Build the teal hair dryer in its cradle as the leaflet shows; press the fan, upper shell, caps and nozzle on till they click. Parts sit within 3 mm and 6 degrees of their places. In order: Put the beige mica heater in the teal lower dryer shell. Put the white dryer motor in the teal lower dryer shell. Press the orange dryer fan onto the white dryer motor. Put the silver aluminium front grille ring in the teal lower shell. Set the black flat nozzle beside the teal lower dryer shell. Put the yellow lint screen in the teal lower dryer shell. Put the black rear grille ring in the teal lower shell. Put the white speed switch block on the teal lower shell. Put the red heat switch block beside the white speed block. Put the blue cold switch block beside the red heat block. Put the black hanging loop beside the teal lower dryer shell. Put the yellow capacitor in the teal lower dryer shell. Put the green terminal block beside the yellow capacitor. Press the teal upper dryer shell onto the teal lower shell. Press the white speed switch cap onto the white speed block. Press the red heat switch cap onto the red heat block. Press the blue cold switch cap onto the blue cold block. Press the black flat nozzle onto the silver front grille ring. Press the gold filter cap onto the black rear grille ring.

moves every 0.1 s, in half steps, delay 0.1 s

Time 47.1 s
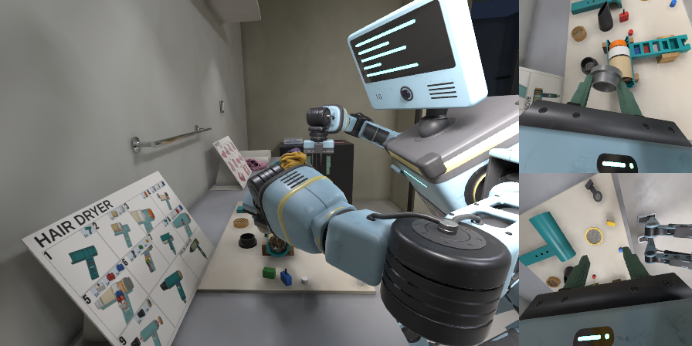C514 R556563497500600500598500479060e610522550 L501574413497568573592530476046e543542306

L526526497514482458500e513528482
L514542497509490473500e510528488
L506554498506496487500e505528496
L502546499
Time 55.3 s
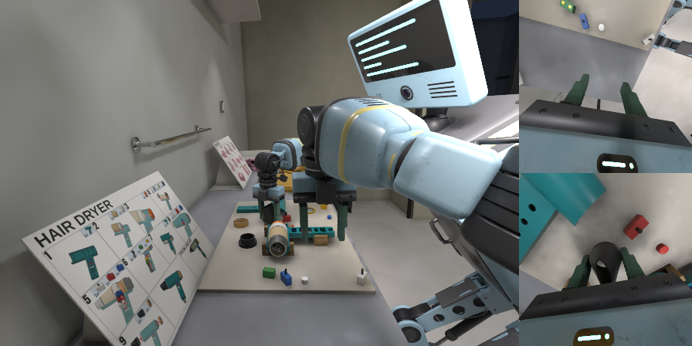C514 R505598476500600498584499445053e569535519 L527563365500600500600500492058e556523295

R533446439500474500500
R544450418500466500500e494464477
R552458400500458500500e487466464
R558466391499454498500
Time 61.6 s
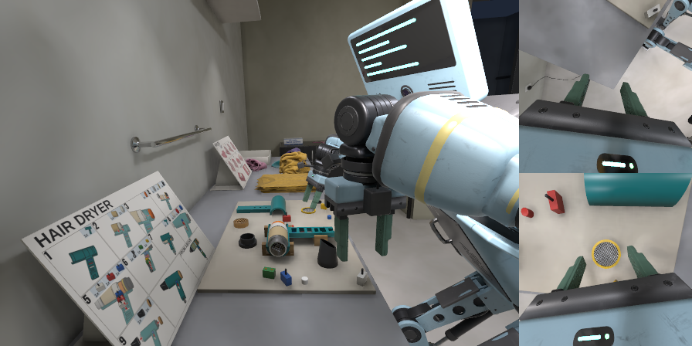C514 R545596499464593493482501598076e621540556 L538560345500600500599500515058e573529280

R500526500
R500518500
hold
hold
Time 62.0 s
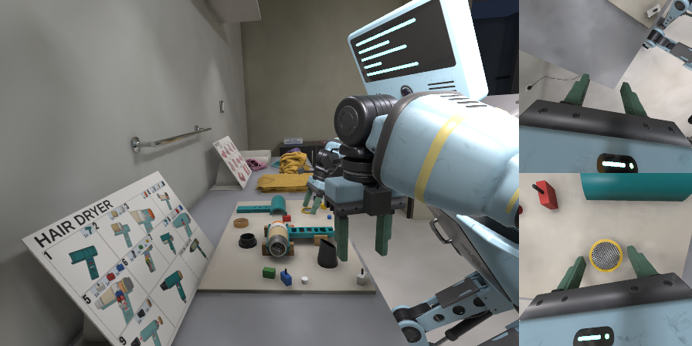C514 R545601499464593494482500598076e619541556 L538560345500600500599500515058e573529280

R500504500500500500478
hold
hold
hold
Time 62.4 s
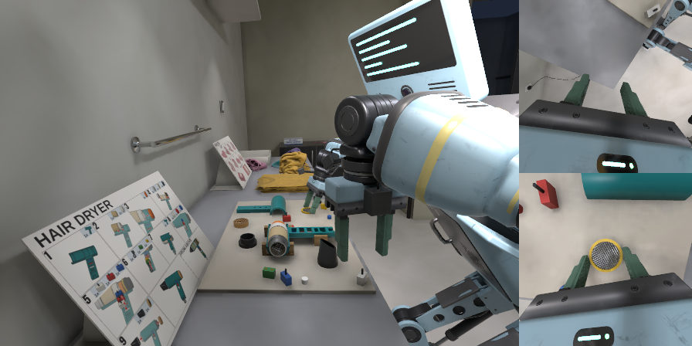C514 R545601498464593493482500598057e620541556 L539560345500600500599500515058e573529280

hold
hold
R498494501500502500500
R496482495495504498500
R490468485485512495500
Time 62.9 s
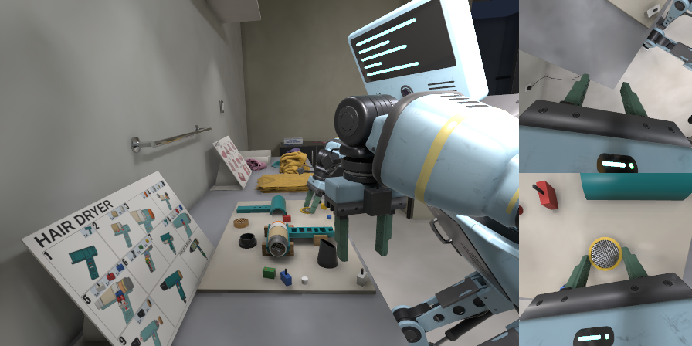C514 R545600498464593493483501599057e620541556 L538560345500600500599500515058e573529280

R481460473474522493500
R473460461464532488500e476484494
R467464450455540482500e469486490
R465466445452544479500e466494489
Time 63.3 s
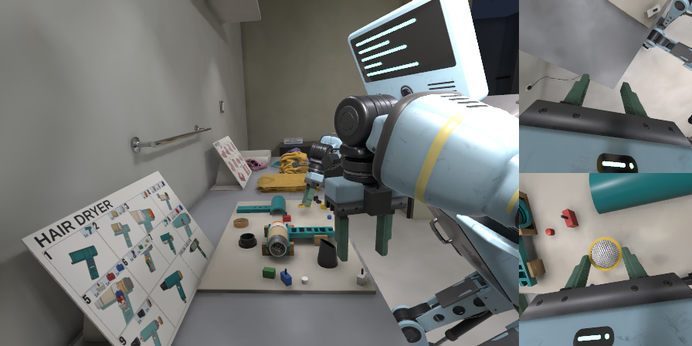C514 R541592492469593479503523597057e616539555 L538560345500600500599500515058e573529280

R465468445450544476500e463500486
R465472445449542472500e465504487
R465472445450540469500e465504485
R465474445453540466500
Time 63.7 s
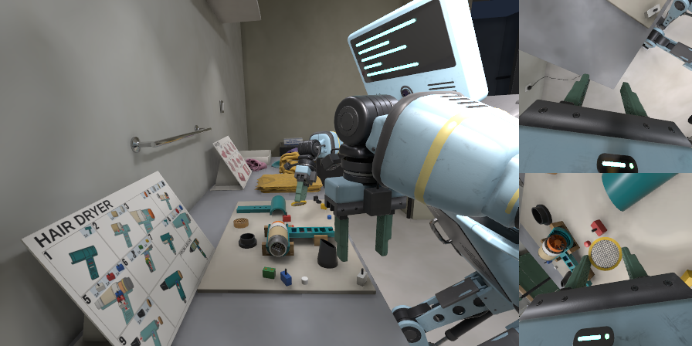C514 R533585479476586454540552576057e608538552 L538560345500600500599500515058e573529280

R465476445455538464500
R463480446456536461500
R463480447457534458500
R465482447458532456500
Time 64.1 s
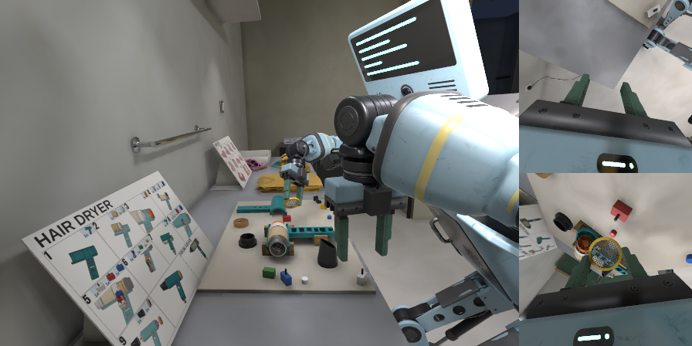C514 R525580467483572433573555541057e599541548 L538560345500600500599500515058e573529280

R465484447457530454500e461518476
R465486447459528451500
R464488449462526448500
R467494452465520451500
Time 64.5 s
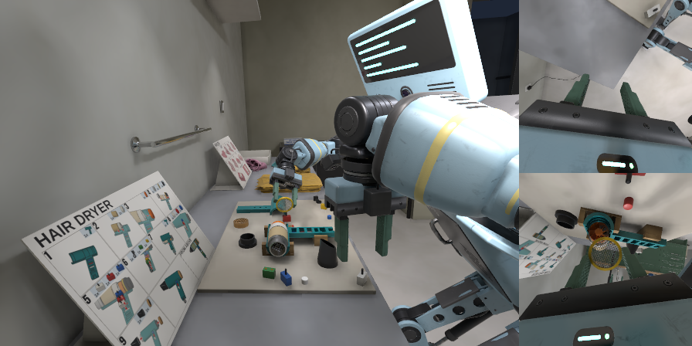C514 R517576456489554416595531508057e590545543 L538560345500600500599500515058e573530280

R472508459469516456500
R480524469476512469500
R487536481484508480500
R495534491492504490500
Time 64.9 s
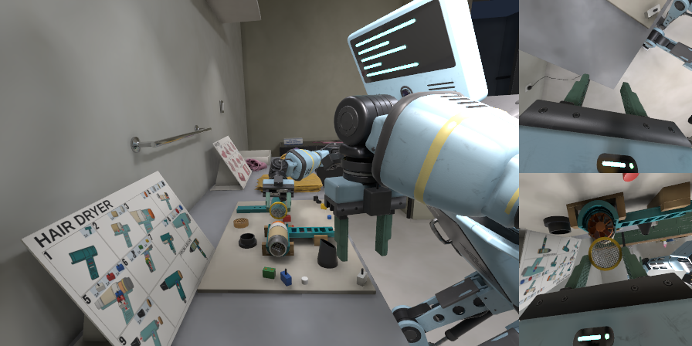C514 R512579448493537407600503494057e583553536 L538560345500600500599500515058e573529280

R499528496
R500516500
hold
hold
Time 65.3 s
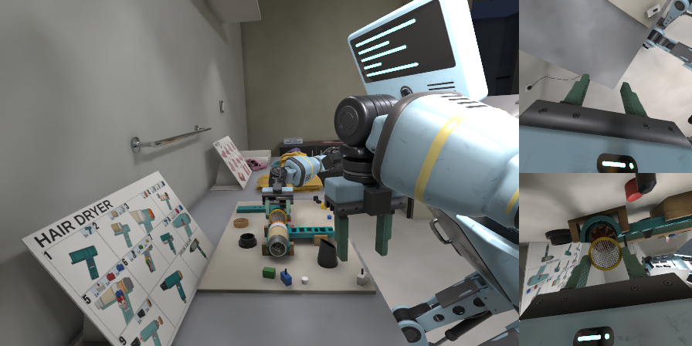C514 R511584447493535407600500493057e582557535 L538560345500600500599500515058e573529280

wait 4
R500504496502500499500
R502508493502498499500
R502512493
R499512498
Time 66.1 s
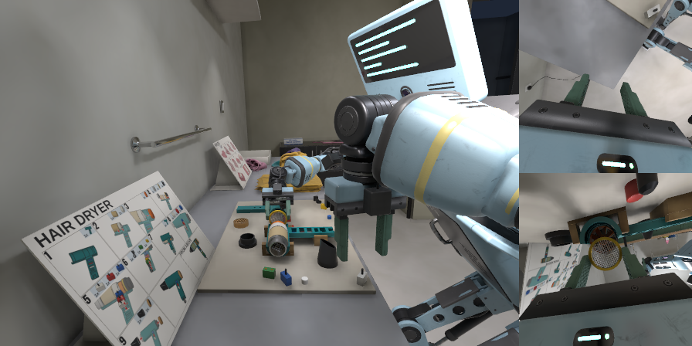C514 R511585447494536407600500493057e582557534 L538560345500600500599500515058e573529280

R500508500
R500502500
Re501488502
hold
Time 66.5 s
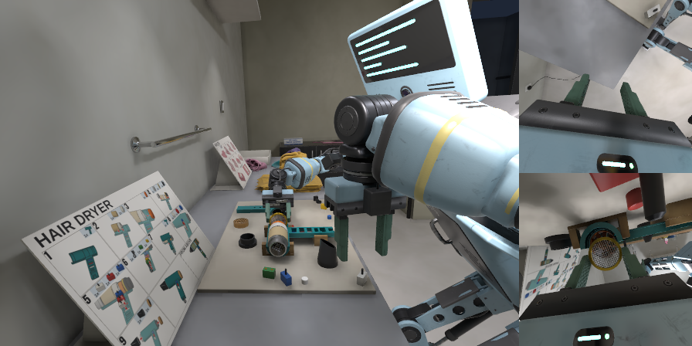C514 R511587446494536407600500494057e582558534 L538560345500600500599500515058e573529280

hold
R500504500
hold
R500506500
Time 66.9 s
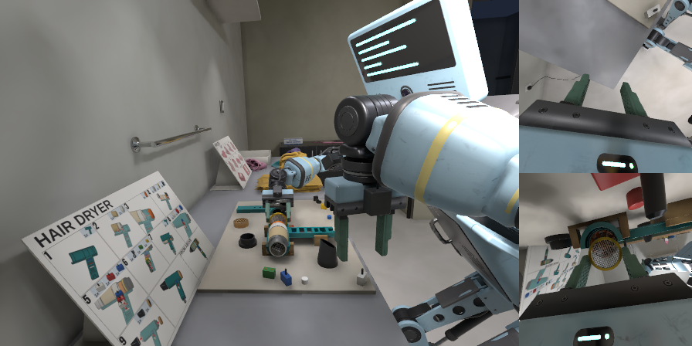C514 R511587446494536407600500494057e582557534 L538560345500600500599500515058e573529280

R500508500
R500510500
R500510500
hold
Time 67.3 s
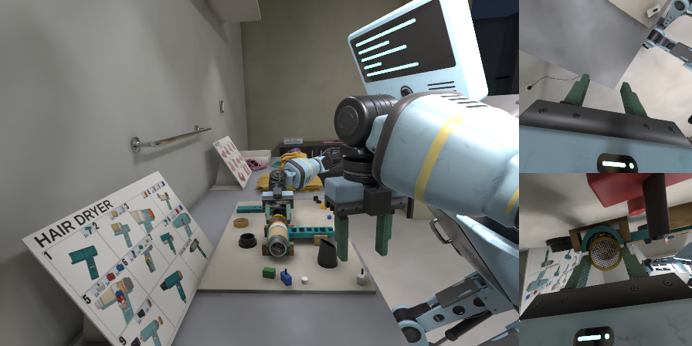C514 R511588446494536407600500494057e582558534 L538560345500600500599500515058e573529280

R500502500
hold
hold
R500500500500500500513
hold
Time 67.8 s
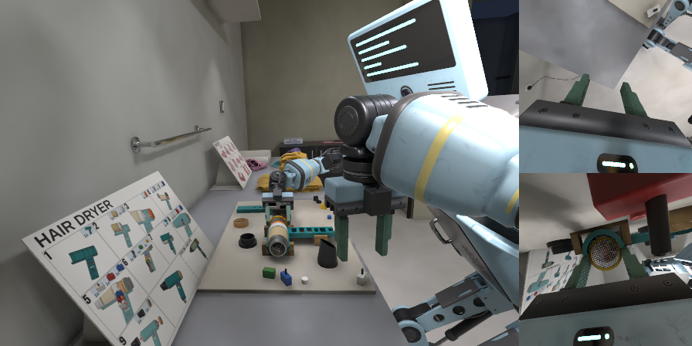C514 R511589446494536407600500494057e582558534 L538560345500600500599500515058e573529280

hold
hold
hold
hold
R500488500
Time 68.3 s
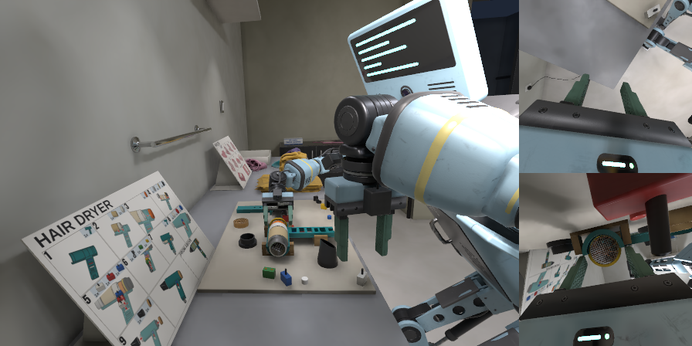C514 R511589446494536407600500494070e582558534 L538560345500600500599500515058e573529280

R500474500503500501500
R496460500507500508500
R490454495514498516493
R482458492528494530500
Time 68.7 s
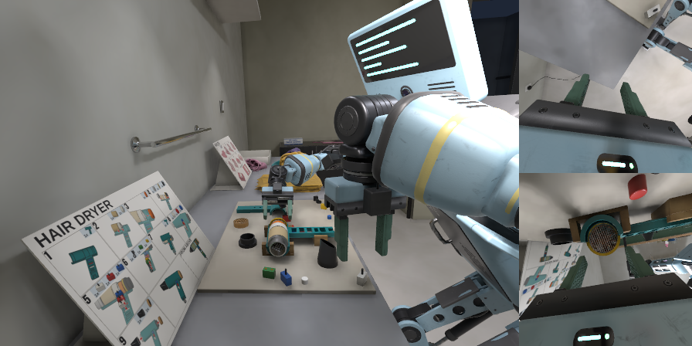C514 R511583446493540409600504494067e581555534 L538560345500600500599500515058e573529280

R476468487541490540500
R472476487549486546500
R469484486556484548500
R467490487559482549500e473416457
